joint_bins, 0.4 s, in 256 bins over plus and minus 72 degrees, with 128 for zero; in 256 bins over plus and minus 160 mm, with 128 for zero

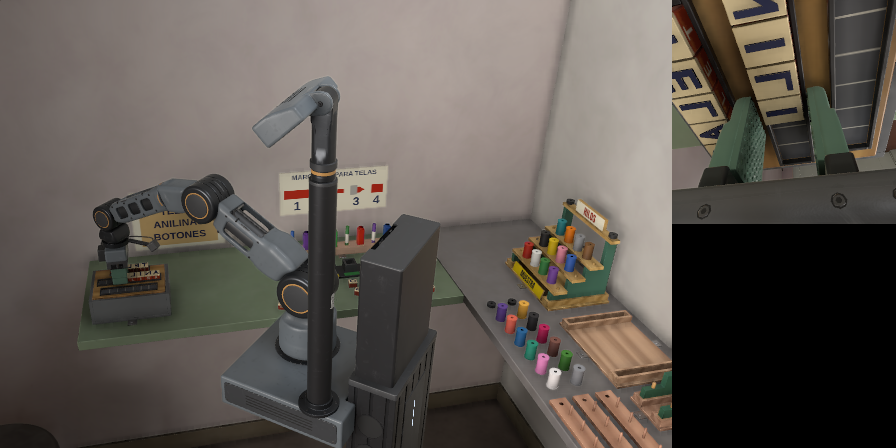R joints -1 52 65 1 64 140, 643 9 97, -1 1 -100, -66 76 1, 33. Torso joints 526. Base. Camera -564 1139 1095, 39 -79 -47, -89 -45 3

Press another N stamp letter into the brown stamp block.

128 125 128 128 131 128 76 128 128 128 128
